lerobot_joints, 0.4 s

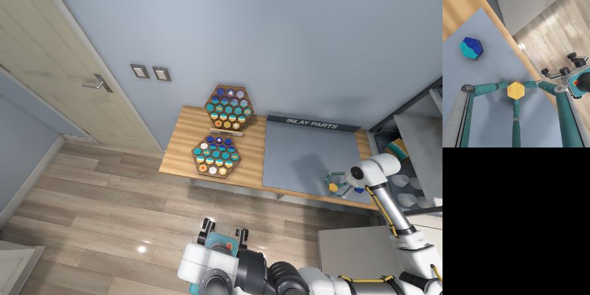R joints 113 81 -100 112 95 -96 -87, 497 -485 26, 0 0 -100, -47 88 0, 43, tips 0 -28 200, 23 13 199, -26 15 200. Torso joints 272. Base. Camera 130 6 879, 46 13 -88, 26 -97 -1
{"j1.pos": 113.2, "j2.pos": 80.7, "j3.pos": -99.7, "j4.pos": 111.9, "j5.pos": 94.8, "j6.pos": -95.9, "j7.pos": -87.0, "grip.pos": 25, "thumb_x.pos": 0.0, "thumb_y.pos": -27.6, "thumb_z.pos": 199.6, "index_x.pos": 23.2, "index_y.pos": 13.4, "index_z.pos": 199.5, "middle_x.pos": -25.5, "middle_y.pos": 15.0, "middle_z.pos": 199.6, "t1.pos": 271.7, "forward.pos": 0.0, "left.pos": 0.0, "turn_left.pos": 0.0}

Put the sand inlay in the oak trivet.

{"j1.pos": 114.3, "j2.pos": 80.2, "j3.pos": -98.5, "j4.pos": 112.1, "j5.pos": 96.0, "j6.pos": -97.9, "j7.pos": -86.0, "grip.pos": 16, "thumb_x.pos": 0.0, "thumb_y.pos": -25.6, "thumb_z.pos": 198.7, "index_x.pos": 19.9, "index_y.pos": 12.1, "index_z.pos": 199.1, "middle_x.pos": -21.4, "middle_y.pos": 12.7, "middle_z.pos": 198.6, "t1.pos": 271.7, "forward.pos": 0.1, "left.pos": -0.2, "turn_left.pos": 0.0}
